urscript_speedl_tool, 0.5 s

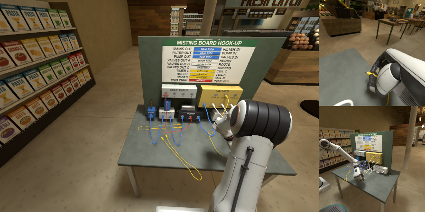R 556 713 439, 41 88 25, 52 0 -85, 0, tips 23 52 154, 26 78 157, 10 64 90, -15 61 79, -32 60 72. Base. Camera 1584, 0 59 81, 100 0 0

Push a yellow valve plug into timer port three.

speedl(in_tool([-0.026, -0.076, -0.157, 0.13, -0.01, -0.26]), a=5)
rq_move(255)
set_thumb([0.000, 0.000, 0.000])
set_index([0.000, 0.000, 0.000])
set_middle([0.000, 0.000, 0.000])
set_ring([0.000, 0.000, 0.000])
set_little([0.000, 0.000, 0.000])
set_base([0.000, 0.000, 0.000])
